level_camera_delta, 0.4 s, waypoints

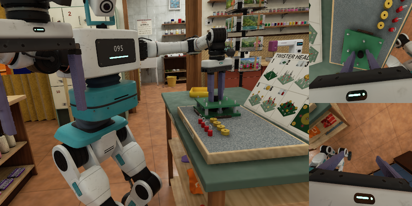R -208 115 361, 0 100 0, -57 0 -82, 128. L 255 235 840, 0 100 0, -89 0 -45, 42. Base. Camera 333, -2 28 96, 100 6 0

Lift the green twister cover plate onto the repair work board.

R500500500 L500499500500500500458 B500500500
